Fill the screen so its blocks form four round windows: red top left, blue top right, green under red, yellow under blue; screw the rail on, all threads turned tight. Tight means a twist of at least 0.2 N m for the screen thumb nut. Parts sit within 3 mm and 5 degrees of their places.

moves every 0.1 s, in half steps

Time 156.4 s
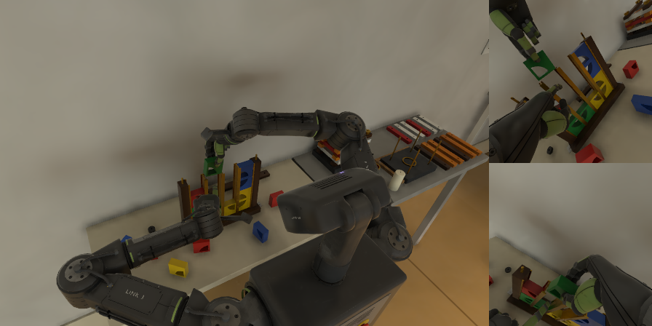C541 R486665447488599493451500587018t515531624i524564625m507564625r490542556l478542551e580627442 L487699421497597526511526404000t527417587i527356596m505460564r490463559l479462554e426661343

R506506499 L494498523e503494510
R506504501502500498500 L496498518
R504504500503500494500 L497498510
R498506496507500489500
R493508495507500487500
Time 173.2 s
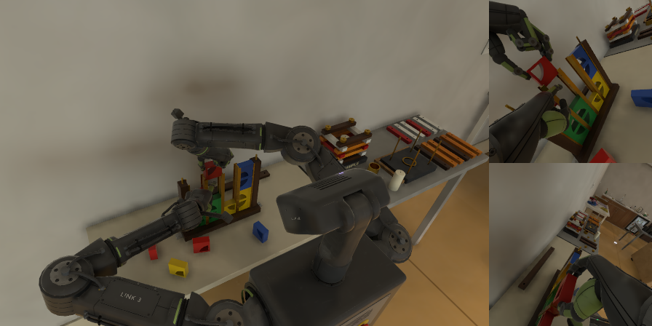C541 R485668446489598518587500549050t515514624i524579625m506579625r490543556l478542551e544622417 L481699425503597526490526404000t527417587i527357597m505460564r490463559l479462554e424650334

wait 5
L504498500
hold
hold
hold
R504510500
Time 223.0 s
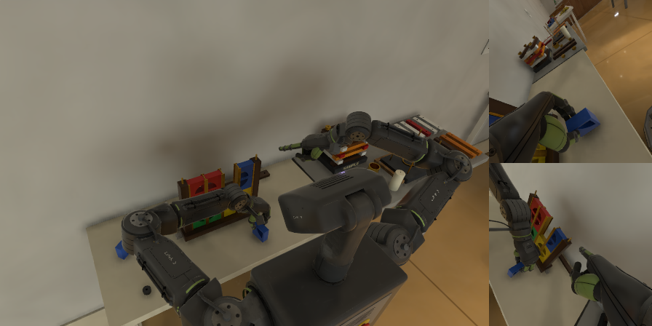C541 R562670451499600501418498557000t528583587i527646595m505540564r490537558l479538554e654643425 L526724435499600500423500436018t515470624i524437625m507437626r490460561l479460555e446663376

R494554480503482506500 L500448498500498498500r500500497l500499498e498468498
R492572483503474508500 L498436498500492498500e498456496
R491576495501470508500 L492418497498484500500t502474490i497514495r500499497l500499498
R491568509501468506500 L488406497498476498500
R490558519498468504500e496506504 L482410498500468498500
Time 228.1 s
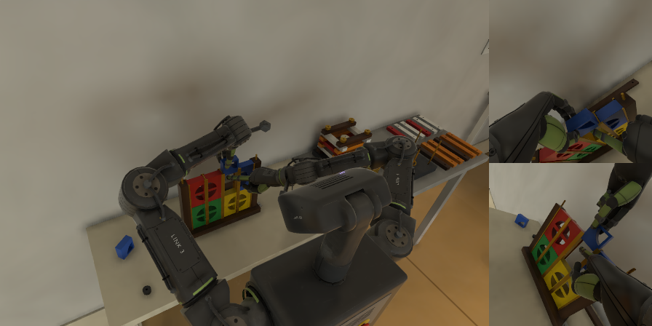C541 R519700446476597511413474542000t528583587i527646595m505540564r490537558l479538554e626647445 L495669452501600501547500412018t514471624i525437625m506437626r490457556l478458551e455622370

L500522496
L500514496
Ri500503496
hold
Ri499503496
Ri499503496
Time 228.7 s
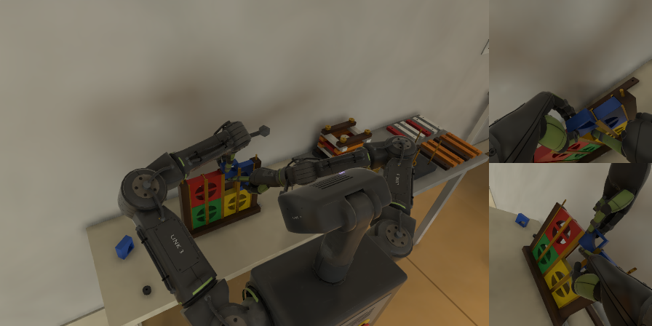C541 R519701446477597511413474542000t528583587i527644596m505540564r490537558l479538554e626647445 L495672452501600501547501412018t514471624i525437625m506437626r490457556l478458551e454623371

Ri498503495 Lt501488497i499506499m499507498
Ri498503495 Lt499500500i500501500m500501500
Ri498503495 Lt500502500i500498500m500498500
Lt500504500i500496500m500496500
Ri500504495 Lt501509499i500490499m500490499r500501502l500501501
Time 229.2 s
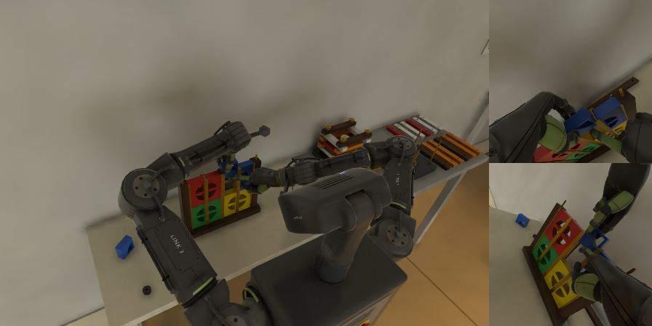C541 R519700446476597511413474542000t528583587i526644595m505540564r490537558l479538554e626647445 L495672452501600501547500412024t514473624i525435626m506435626r490457556l478458551e454623371

Ri500502498 Lt501508500i499490499m500490499r500502506l501503503
R500498498i501498503 Lt501504500i499494499m500494499r500501504l500501504
Ri502497505 Li499499500m500499500r500503504l500501503
Ri501496505 Lr500501505l500500506
Ri500498502
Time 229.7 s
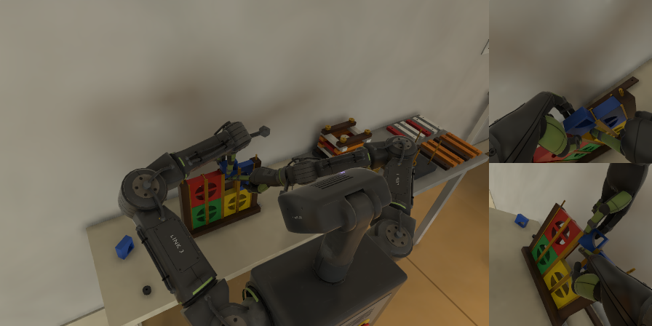C541 R519700446476597511413474542000t528583587i528643598m505540564r490537558l479538554e626647445 L495673452501600501547500411038t515480624i524427625m506427625r490461562l478460556e454623371

R500508496i499500499 L498488496
R500528496i499502497 L497474494r500500502
R500544496i499502497e490520505 L488464481500496500500r500500501
R500554498 L472462456500488500500e483476463
R502550498i500501500 L456466432500484500500e467474445
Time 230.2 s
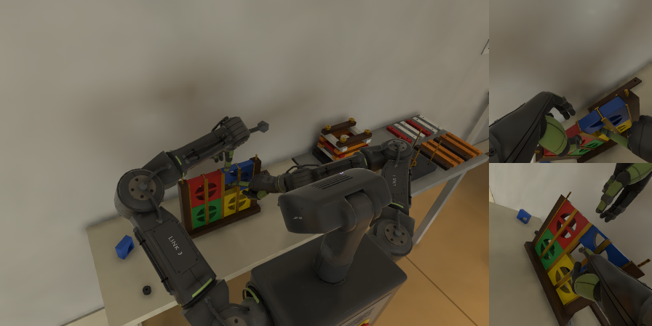C541 R519709446476597511413474542000t528583587i526643596m505540564r490537558l479538554e625652446 L492666448501600501550501414038t515480624i524427625m506427625r490460566l478460559e453620367

R501538494i500499502 L444478419500484500500e456484434
R507522489i501500501 L436492415500482500500e454496430
R517508484i501499501 L432502418498480500500e454504430
R524502482i501501498 L431510422498482500500e456512432
R524500480i500503496 L427520430498482500500e456520432
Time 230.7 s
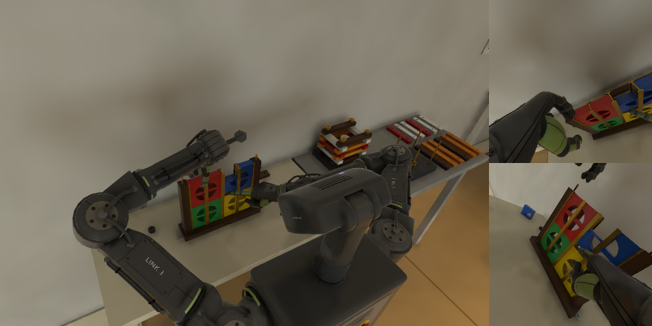C541 R522715443476596511413474542000t528583587i527643598m505540564r490537558l479538554e628656445 L474665426501600502564501423038t515480624i524427625m506427625r490460566l478460559e440619347

R519498484i499502497 L421532443498480502500e460528439
Ri499500500 L416542457498480502500e463534447
R502498498 L415552470498480500500e468538457
Ri500499502 L416556479500482500500e473538464
Ri500499501 L418560485500482500500
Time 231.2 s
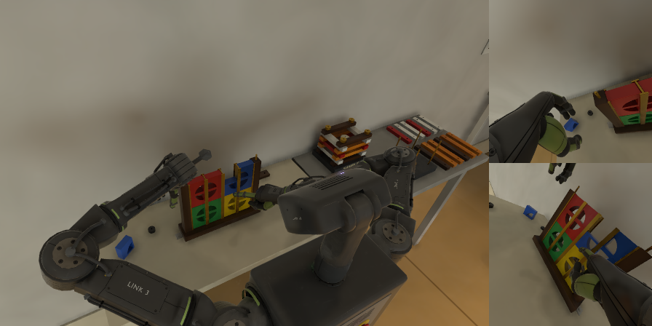C541 R525715441476597511413474542000t528583587i527644596m505540564r490537558l479538554e630656444 L451677416500600501577500436038t515480624i524427625m506427625r490460566l478460559e430629333

L421562489500482502500
L421562493498484502500
L419562491498484500500
L421564489500482500500e489532485
L423566489500482502500e491528489
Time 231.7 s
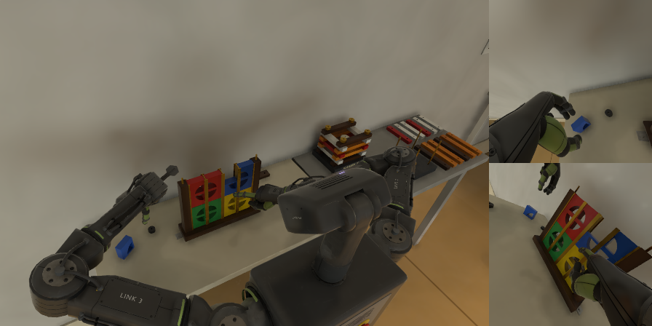C541 R525715441476597511413474542000t528583587i527643597m505540564r490537558l479538554e630656444 L429695414501600500587499450038t515480624i524427625m506427625r490460566l478460559e425639328

L431570488500484502500e491530493
L441576487500486500500e492534499
L459570492500488500500e494528503
L482550496502492502500
L496530498
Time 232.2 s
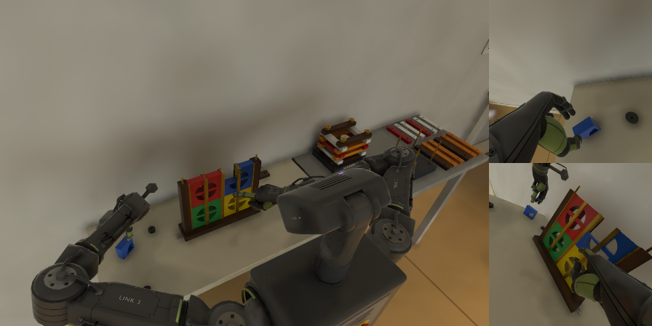C541 R525715441476597511413474542000t528583587i527643597m505540564r490537558l479538554e630657444 L415714412500600500592500461038t515480624i524427625m506427625r490460566l478460559e424647328

L500514498
hold
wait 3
L502498500
R502500500 L504498502
R504500500
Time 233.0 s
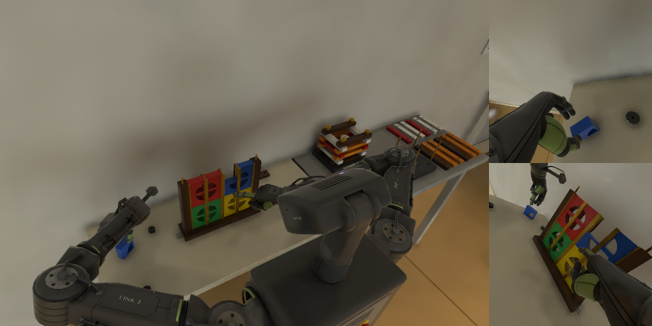C541 R525715441476597511413474542000t528583587i527643597m505540564r490537558l479538554e630657444 L415716412500600501592500461038t515480624i524427625m506427625r490460566l478460559e423648328

hold
hold
hold
L500510500498500500500
L500522502498502500500
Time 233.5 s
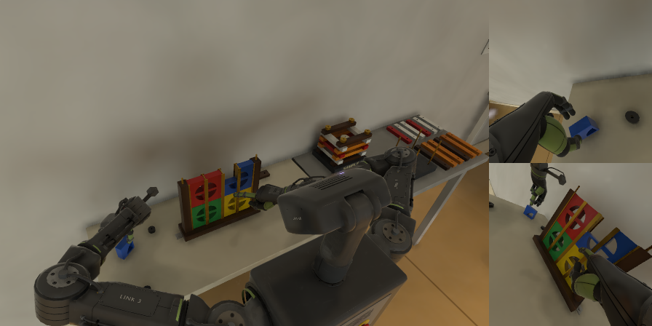C541 R525716441476597511413474542000t528583587i527643597m505540564r490537558l479538554e631657444 L415718412500600500592500461038t515480624i524427625m506427625r490460566l478460559e423648329

L500528502
L500528500
L500526498
L500520498
L502510498
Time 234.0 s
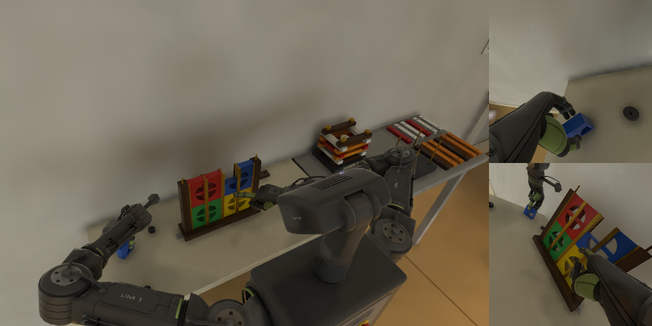C541 R525716441476597511413474542000t528583587i527643597m505540564r490537558l479538554e631657444 L414725413500600500592500460038t515480624i524427625m506427625r490460566l478460559e423651331

L502502498
hold
hold
Lt500495500i500505500m500506500
Lt500489500i500511500m500512500
Lt500489500i500511500m500512500
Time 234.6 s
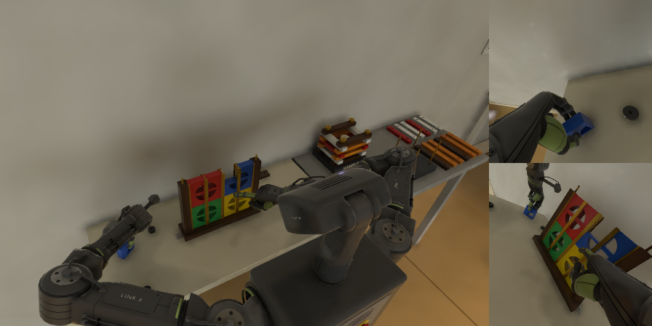C541 R525716441476597511413474542000t528583587i527643597m505540564r490537558l479538554e631657444 L414726413500600500592500460024t515473624i524434625m506435625r490460566l478460559e423652331

Lt500491500i500505500m500505500
Lt500501500i500501500
Lt501490497i499504499m500505498r500500499l501500499
Lt502480493i498510497m499511495r500500497l501500497
Lt503472489i498513495m499514493
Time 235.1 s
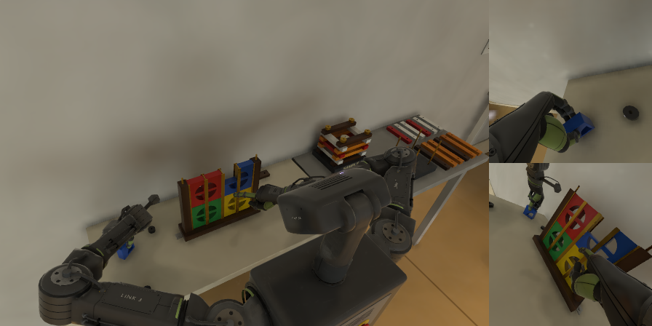C541 R525716441476597511413474542000t528583587i527643597m505540564r490537558l479538554e631657444 L414726413500600500592500460019t515470624i523436625m506437625r490460564l479460558e423652331

L502494500i498514495r500500497
L502480500t503473490i498515495m500515494r500500497l500500498
L502464500t502474490l500500498e502482496
L502446502500502500500r500500497l501499498e503472494
L507432505500506500500t502473490r500499497l501499498
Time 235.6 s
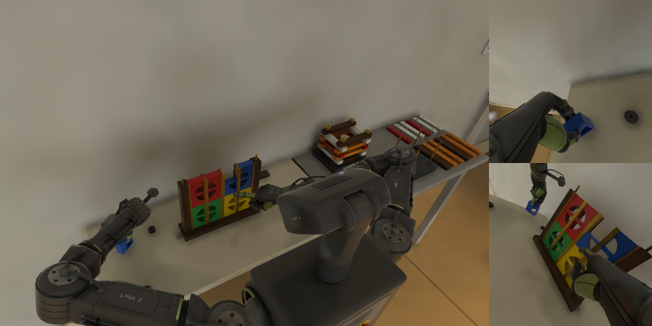C541 R525716441476597511413474542000t528583587i527643597m505540564r490537558l479538554e631657444 L415717413500600500591500459018t515470624i523437625m507437626r490460560l479460554e424648330

L520418516502508500500
L533410527502510500500i499514495r500499498l500500498
L546412538502514500500
L552418545502516498500e515460531
L559424549504516498500i498513496r499499499l500499499
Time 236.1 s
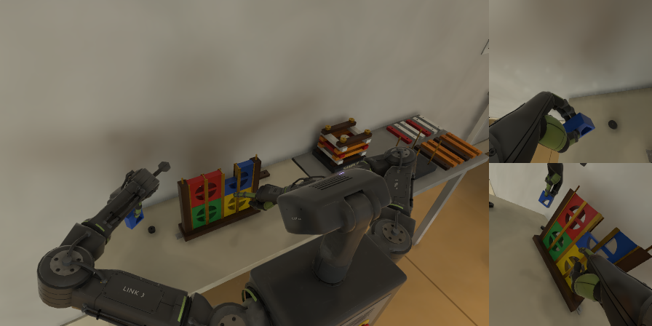C541 R525715441476597511413474542000t528583587i527643597m505540564r490537558l479538554e631657444 L425694423501600502586500449018t515470624i524437625m507437626r490459557l479459552e426639333

L563430553504516500500
L563434553502516500500
L565434550504518498500t503474490r500499499
L567432548504518498500e528466542
L568434546504516498500e532464543
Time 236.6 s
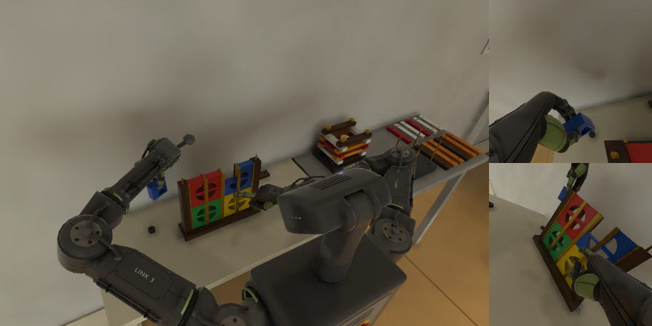C541 R525716441476597511413474542000t528583587i527643597m505540564r490537558l479538554e631657444 L444676437503600504576501435018t515470624i524437625m507437626r490458556l478458551e432631345

L572436546504516498500t503475491i498512496m498514494r500499499l500500499e532470543
L574438544504518498500e534472543
L580442537502518498500e536474541
L583446533502518498500e538476539
L587450528504516496500e539476537
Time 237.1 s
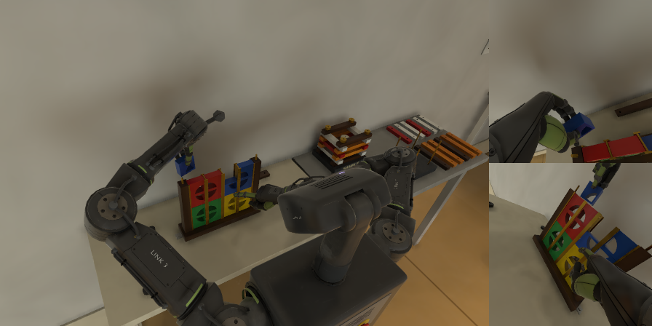C541 R525716441476597511413474542000t528583587i527643597m505540564r490537558l479538554e631657444 L466661448506600505564500424018t515470624i524437625m505437626r490457556l478458551e443623356

R500496498 L591454524504516496500e539478535
L596462517504516498500e541480534
L598472515504516498500e541484534
L593490512502516496500e537490533
L585508506502514496500
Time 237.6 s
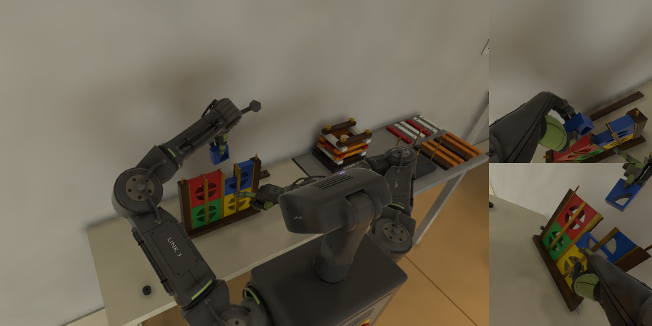C541 R525715442476597511413474542000t528583587i527643597m505540564r490537558l479538554e631656444 L492655453510599506552500415018t515470624i524437625m505437626r490457556l478458551e454617366

L555522503502510498500
L524526500502506498500
L508518497500504498500
L502508496
L500502496
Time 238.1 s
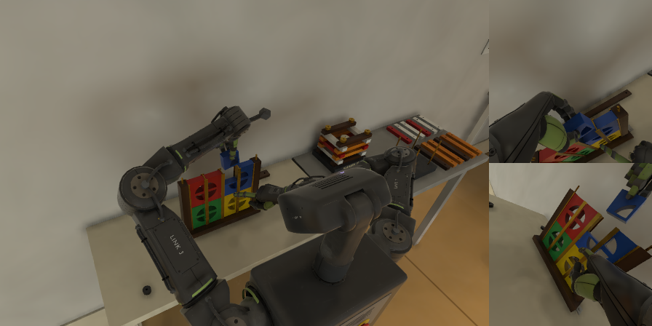C541 R525715441476597511413474542000t528583587i527643597m505540564r490537558l479538554e630656444 L498660453511599506548500412018t515470624i524437625m505437626r490457556l478458551e455619369

hold
hold
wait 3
L498498496
L496498496
hold
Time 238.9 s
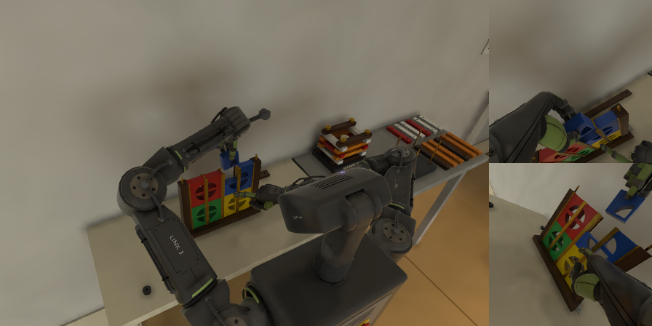C541 R525715442476597511413474542000t528583587i527643597m505540564r490537558l479538554e631656444 L498660453511599506548500412018t515470624i524437625m505437626r490457556l478458551e455619368

hold
hold
L500506498502504502500t502475491i498513495
L500514498504506502500
L498514498502504500500
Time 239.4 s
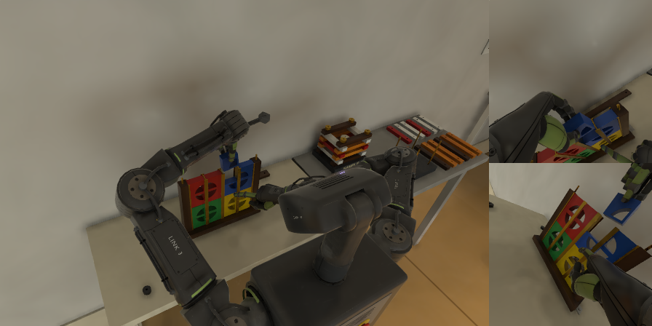C541 R525715442476597511413474542000t528583587i527643597m505540564r490537558l479538554e631656444 L498662453510599507546501411018t515470624i524437625m505437626r490457556l478458551e454620368

L498510498
L496506496t502474490m500514493
L495504494
L500504496497500506500
L504506500493500513500
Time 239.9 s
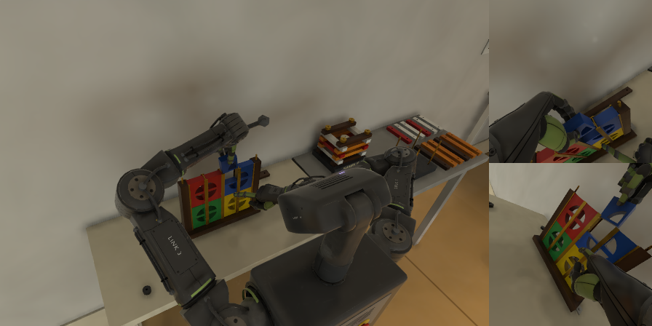C541 R525715441476597511413474542000t528583587i527643597m505540564r490537558l479538554e631656444 L497665453507600505546501411018t515471624i524437625m506438625r490457556l478458551e454621369

L508508501493500515500
L508506503493500513500
L506504501
hold
L498498496500500502500
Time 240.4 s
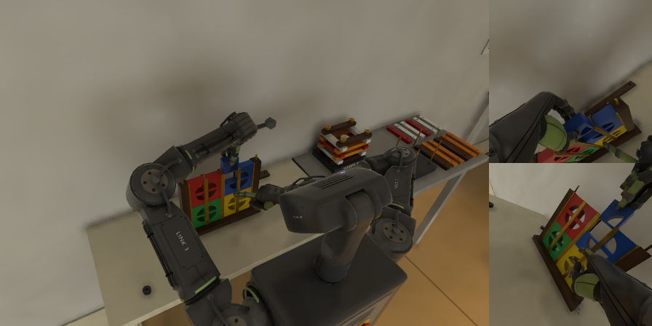C541 R525715442476597511413474542000t528583587i527643597m505540564r490537558l479538554e630656444 L498666454500600501546501411018t515471624i524437625m506438625r490457556l478458551e459620372

hold
hold
hold
hold
L500514496
L500530496e496508502
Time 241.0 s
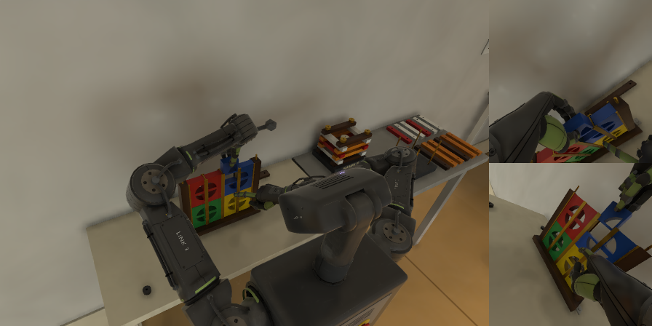C541 R525715441476597511413474542000t528583587i527643597m505540564r490537558l479538554e630656444 L499669454499600501546501411018t515471624i524437625m506438625r490457556l478458551e459621373

L500540498e494512505
L500540498e495514507
L498534496e494514505
L500522496e496510502
L500510496
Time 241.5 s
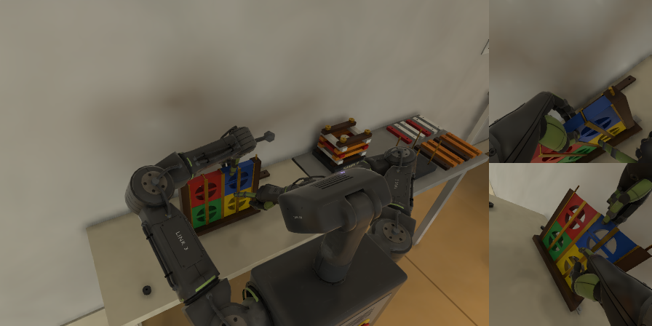C541 R525715442476597511413474542000t528583587i527643597m505540564r490537558l479538554e630657444 L498678454499600501546501411018t515471624i524437625m506438625r490457556l478458551e457624374

hold
hold
hold
R514496495500498498500t490460535i498464525m499498532r500503508l500501505 Lt501486496i499507498m500507497
R534494495498494496500t487449538i497450529m501523562 Lt500501500i500501500m500501500
R555504511495486492500 Lt500502500i500498500m500498500
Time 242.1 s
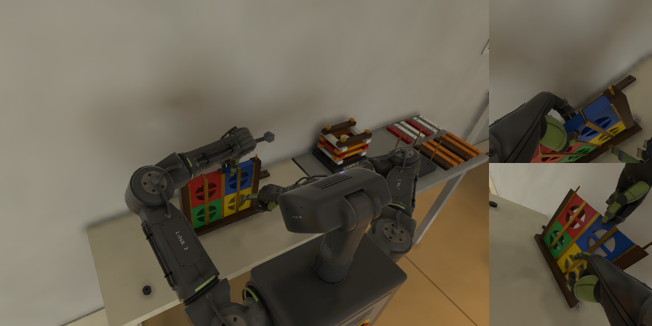C541 R529715441478597510412476540005t521556616i525615619m505537597r491539564l479538558e634656442 L498678454499600501546501411020t515472624i524437625m506437625r490457556l478458551e457624374

R571516532493482491500i499477507m502524529 Lt500504500i500496500m500496500
R570520544491482491500i500491501m501504505 L500484498t500508500i500491500m500490500r500501502l500501501
R565522548493482491500t500470500i500495500m500496500 L500472498i500491500m500491500r500502506l501502505
R559524555495484490500t500468500i500496500m500495500 L498466498t500504500i500494500r500501504l500501504
R560526561495486488500i500495500m500495500e521518484 L498464498i500499500m500499500r500503504l501502504
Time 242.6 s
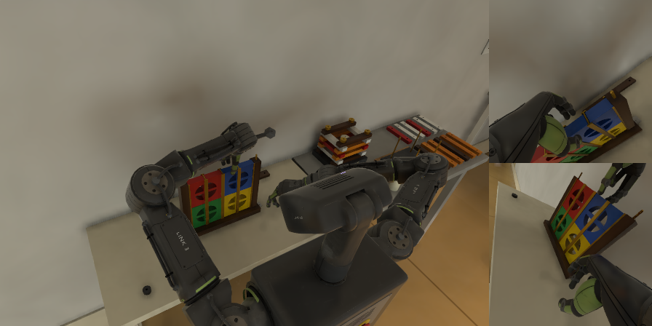C541 R548721453485599500405486527046t515513626i524590625m506557625r490540566l479539560e648653432 L499673454499600501546501411038t515480624i524427625m506427626r490459560l478460554e458622373

R550522560495490488500i500495500m500495500e511524493 L498470498r500501505l500501504
R533516553497500492500i500496500m500495500 L500486496l501501504
R506502544501512494500i500495500 Ll500499503
R481488534504522496500t500499500i500495500 Lr500500502l501500502
R462478526504530498500i500495500
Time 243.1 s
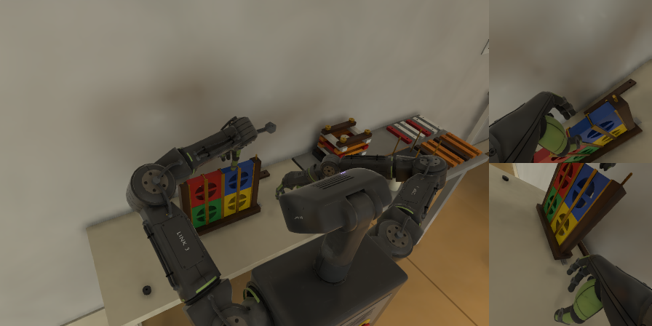C541 R554724467492600498405493532050t515501625i524582625m506551625r490540566l479539560e647655433 L498670454499600501546501411037t515480624i524427625m506427626r490460565l479461559e458621373

R452470522506532499500i500495500 Lr500500501
R446464529506532501500t500498500i500495500
R444460543506532503500i500495500
R452474550504526504500i500495500
R468498547502518502500t501498500i500495500
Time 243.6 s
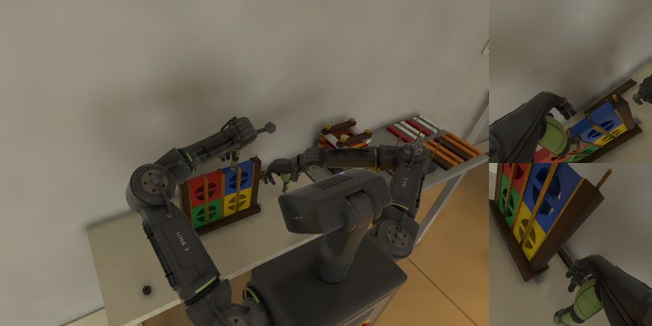C541 R540717478491599506418490557049t514499625i524574626m506551625r490540566l479539560e635650441 L498670454499600501546501411037t515480624i524427625m506427626r490460566l479461560e458621373

R483520536500510500500i500495500e467502517
R493530517i500495500e477508512
R498526504t500499500i500495500e489510507
R500512498i500495500
R500504498t500499500i500494500
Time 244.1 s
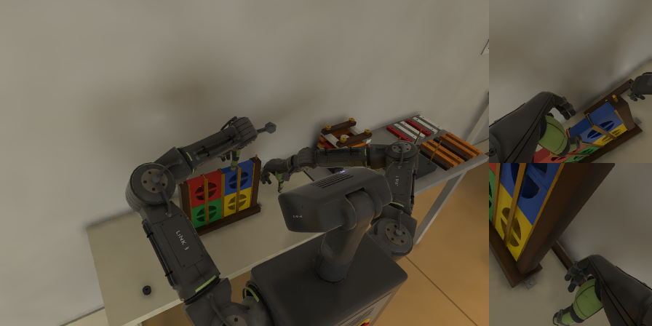C541 R538723484492599506421490560047t515497625i524566626m506551625r490540566l479539560e630651444 L499670454499600501546501411037t515480624i524427625m506427626r490460566l479461560e458621373

Ri500494500
Rt500499500i500494500
Ri500494500
Ri500494500
Rt500499500i500494500
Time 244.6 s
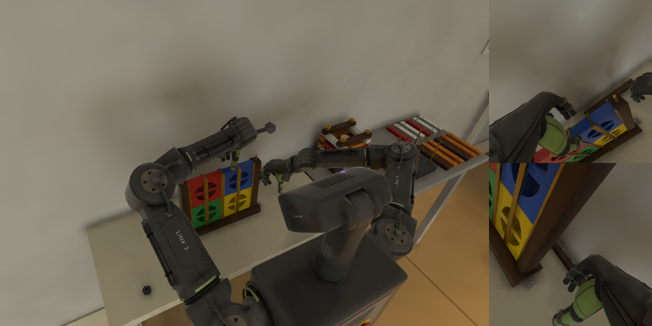C541 R538723484492599506421490560044t515495625i524557626m506551625r490540566l479539560e630652444 L498670454499600501546501411037t515480624i524427625m506427626r490460566l479461560e458621373

Ri500494500
R498496496t500503500i500498499m500498499
Rt500513501i499495497m499494497r500500498l500501499
Rt500504500i500498500m499500500r499500500l500501500
Rt500502499m500502501
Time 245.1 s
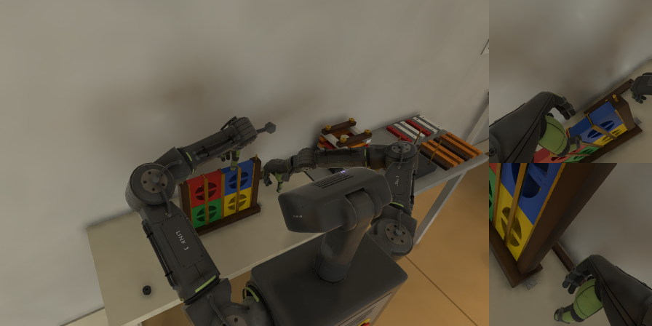C541 R538723484492599506421490561031t515503625i523550624m506547624r490540565l478539559e630652444 L498670454499600501546501411037t515480624i524427625m506427626r490460566l479461560e458621373

Rt500500499r500500501
Rt500502500
Rt500506500
Rt500508500
Rt500508500
